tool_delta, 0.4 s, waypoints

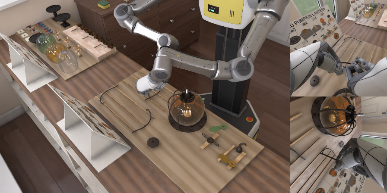R -69 945 1063, -73 68 -8, 44 38 -81, 0, tips 18 42 123, 19 61 124, 7 48 69, -11 46 62. L -76 922 1013, 17 89 42, 98 -21 6, 0, tips 18 -42 122, 19 -58 123, 7 -47 71, -11 -41 65. Base. Camera 1903, -7 69 72, 99 10 0

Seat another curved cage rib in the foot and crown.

R509495465491499492508t499491499i499508499m500500509r500498509 L500500500t502491497i502510495m500500501r500499500 B500500500
